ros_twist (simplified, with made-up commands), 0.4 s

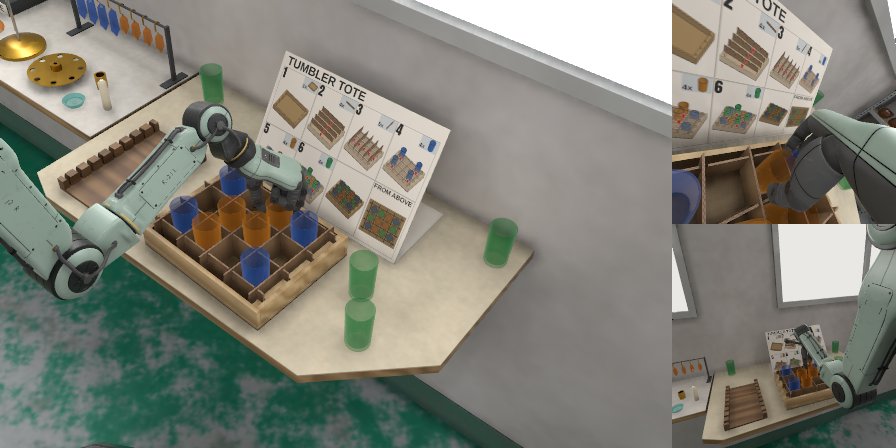R 613 -64 105, 0 0 -100, 69 -73 0, 31, tips 19 22 148, 20 90 150, 8 53 76, -14 51 68. Base. Camera -168 -810 1160, 55 43 -72, 64 -77 3

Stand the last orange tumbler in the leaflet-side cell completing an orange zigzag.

twist: {linear: {x: 0.001, y: -0.001, z: -0.002}, angular: {x: 0.00, y: 0.00, z: 0.00}}
gripper: {position: 0.031}
thumb: {thumb_x: -0.003, thumb_y: -0.035, thumb_z: 0.005}
index: {index_x: -0.002, index_y: 0.036, index_z: 0.005}
middle: {middle_x: 0.000, middle_y: 0.000, middle_z: -0.002}
ring: {ring_x: 0.000, ring_y: 0.000, ring_z: 0.000}
cmd_vel: {linear: {x: 0.000, y: 0.000}, angular: {z: 0.000}}
